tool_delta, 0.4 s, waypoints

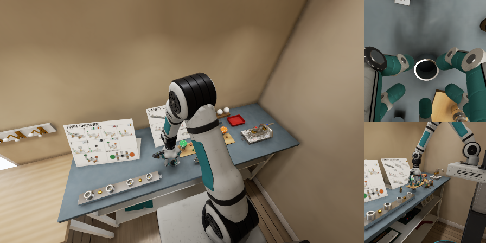R -69 825 450, 0 100 -1, 43 1 90, 55, tips 0 -35 146, 34 -11 146, 21 29 147, -21 29 147, -34 -11 146. Base. Camera 910, 0 72 69, 100 0 0

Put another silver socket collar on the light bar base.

R492511526499500501499t500500500i500500500m500500500r500499500l500500500 B500500500
